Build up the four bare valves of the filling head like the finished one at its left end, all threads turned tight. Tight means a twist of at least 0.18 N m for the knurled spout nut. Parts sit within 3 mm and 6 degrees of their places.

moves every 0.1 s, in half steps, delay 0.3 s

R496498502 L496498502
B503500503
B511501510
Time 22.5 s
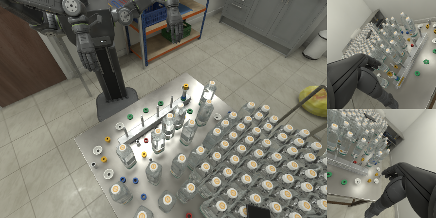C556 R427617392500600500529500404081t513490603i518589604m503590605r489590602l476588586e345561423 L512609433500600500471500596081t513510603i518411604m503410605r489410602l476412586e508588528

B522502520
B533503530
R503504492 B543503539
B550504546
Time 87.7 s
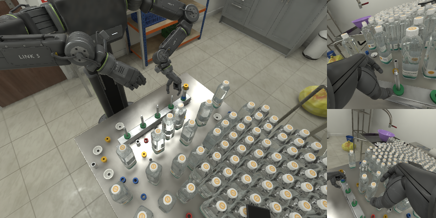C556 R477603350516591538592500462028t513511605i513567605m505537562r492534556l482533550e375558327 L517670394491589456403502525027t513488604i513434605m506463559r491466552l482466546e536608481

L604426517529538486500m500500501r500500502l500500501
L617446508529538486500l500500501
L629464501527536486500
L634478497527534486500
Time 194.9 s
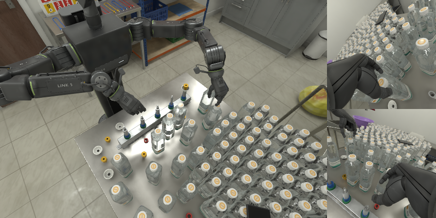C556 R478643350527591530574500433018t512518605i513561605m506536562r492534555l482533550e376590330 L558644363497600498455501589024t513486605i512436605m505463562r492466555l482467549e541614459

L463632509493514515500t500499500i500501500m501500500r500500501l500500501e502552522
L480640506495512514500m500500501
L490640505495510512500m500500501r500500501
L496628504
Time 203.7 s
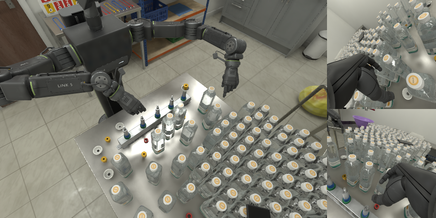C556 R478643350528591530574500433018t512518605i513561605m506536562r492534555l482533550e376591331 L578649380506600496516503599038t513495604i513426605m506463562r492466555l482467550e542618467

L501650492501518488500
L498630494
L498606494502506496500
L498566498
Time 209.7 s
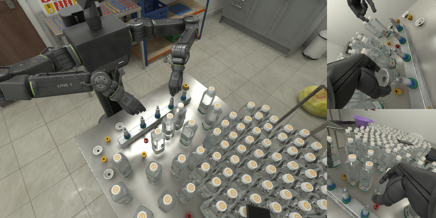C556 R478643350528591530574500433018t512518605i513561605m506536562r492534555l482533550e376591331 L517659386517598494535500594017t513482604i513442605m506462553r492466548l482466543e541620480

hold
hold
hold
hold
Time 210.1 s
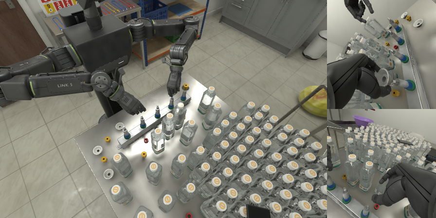C556 R478643350527591530574500433018t512518605i513561605m506536562r492534555l482533550e376591331 L515660386517598494535500594017t513482604i513442605m506462553r492466548l482466543e541621480

L500500500
hold
hold
hold
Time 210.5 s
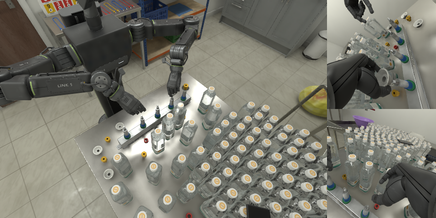C556 R478643350528591530574500433018t512518605i513561605m506536562r492534555l482533550e376591331 L515660386516598494536500593017t513482604i513442605m506462553r492466548l482466543e541621480

L498510502
L498520502
L498530502
L498534502
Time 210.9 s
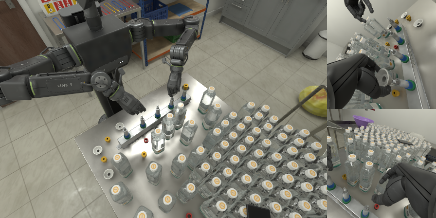C556 R478643350528591530574500433018t512518605i513561605m506536562r492534555l482533550e376591331 L516660386516598494536500593017t513482604i513442605m506462553r492466548l482466543e541621480

L498534500
L498532500
L498526500
L498520502
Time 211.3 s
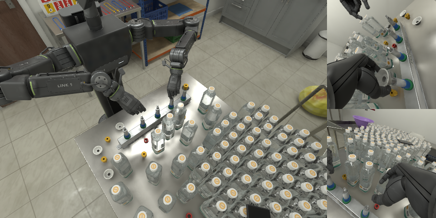C556 R478643350528591530574500433018t512518605i513561605m506536562r492534555l482533550e376591331 L516665386516598494536500593017t513482604i513442605m506462553r492466548l482466543e541623480

L498514502
hold
hold
hold
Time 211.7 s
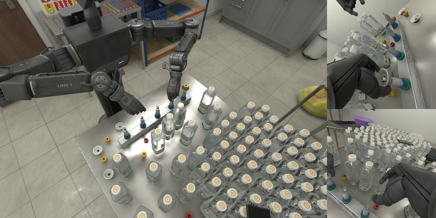C556 R478643350528591530574500433018t512518605i513561605m506536562r492534555l482533550e376591331 L516669386516598494536500593017t513482604i513443605m506462553r492466548l482466543e541624480

R482486479498500502500t500498500i500502500 Lt500492499i501508498r500499500l500499500
R466474455t500492500i500507500 Lt500497500i500503500
R441476419496502504500t500487500i500513500 L498500500t500501500i500499500r500501500l500501500
R421486392494502504500 Lt500501500i500499500r500501500l500501500
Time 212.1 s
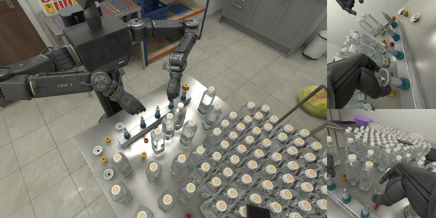C556 R478643350527591530574500433018t512518605i513561605m506536562r492534555l482533550e376591331 L516670386516598494536500593017t513482604i513443605m506462553r492466548l482466543e541625480

R409500375493502507500e406546508 Lt500502500i500499500
R405508369493502507500e413548511 Lt500502500i500498500
R405514369491504507500e423544514 Lt500506500i500492500m500500501r500500501l500500501
R405518369491504509500e435546513 L498494502t500511500i500488500m500501505l501501503
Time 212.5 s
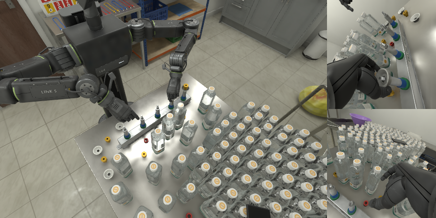C556 R468640337526592528574500432036t512506605i513573606m506536562r492534555l482533550e366594331 L516670386516598494536500593020t513484604i512441605m506462553r492466548l482466543e541625480

R405526371491504509500e445540515 L498472502t500509501m500502506r500499504
R407538373491504511500 L500446498500498502500i500494500m500501506r500500504l501501505
R416564385489504509500 L503420488501490510500t500501500i500497500m500500505
R429592400489504509500 L508406475504480520500
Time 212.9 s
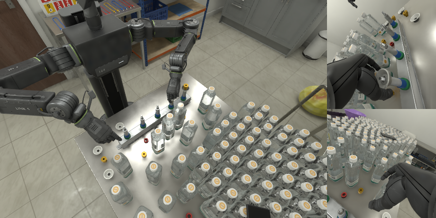C556 R453642315523594524572500431038t512505605i513574606m506536562r492534555l482533550e353602333 L516670386516598494536500593032t513491604i512431605m506463556r492466549l482467545e541625480

R450622426491504509500 L511408459506470530500r500500502l500500501e504462453
R468642453491504509500 L516416447507464536500l500500501e503464442
R486654479 L519430434507462536500
R500652498492502505500e523544482 L520442428507464534500r499500502
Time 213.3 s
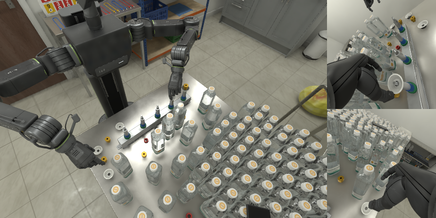C556 R440653296518596519571500430038t512505605i513574606m506536562r492534555l482533550e346609335 L516658383511599496529501596036t513494604i512427605m506464561r492466553l483468549e542622478

R505634508e527540482 L516454430504474526500
R507610511e525536484 L513462439501482516500r500500501
R505570510 L509476459
R503534508500500500500
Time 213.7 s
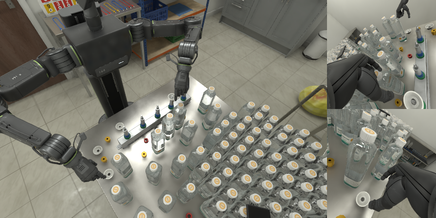C556 R437677292515598515570500429038t512505605i513574606m506536562r492534555l482533550e348615333 L519646373491600501509500600036t513494604i512427605m506463562r492466555l482468550e542616469

hold
Lm499500501
hold
hold
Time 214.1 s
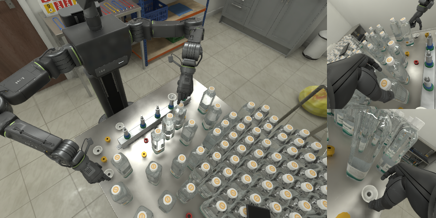C556 R438689293515598514570500429038t512505605i513574606m506536562r492534555l482533550e350620331 L520643365486599501504500600036t513494604i512427605m506463562r492466555l482468550e542614461

hold
hold
L500500504
hold
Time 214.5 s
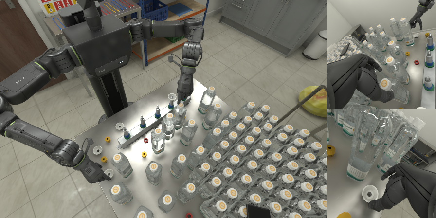C556 R438689293515598514570500429038t512505605i513574606m506536562r492534555l482533550e351620331 L520643366486599500503500600036t513494604i512427605m505463563r492466555l482468550e542614461

hold
hold
R500520504
R502540506
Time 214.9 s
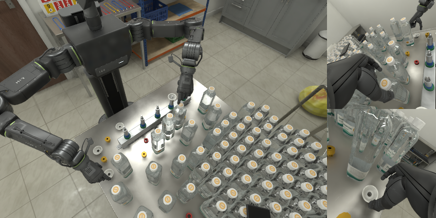C556 R438689293515598514570500429038t512505605i513574606m506536562r492534555l482533550e351620331 L520643366486599500504500600036t513494604i512427605m505463563r492466555l482468550e542614461

R505554508
R507554507
R505546508
R505536508t500501500i500498500
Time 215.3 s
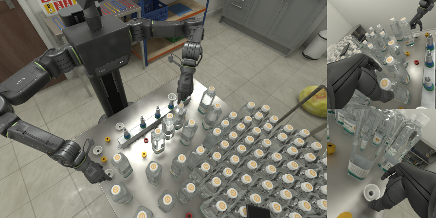C556 R438693293515598514570500429038t512505605i513574606m506536562r492534555l482533550e351620331 L520643366486599500504500600036t513494604i512427605m505463563r492466555l482468550e542614461

R500522506t500504500i500496500
R500512504i500496500
Ri500496500
Rt500503500i500495500
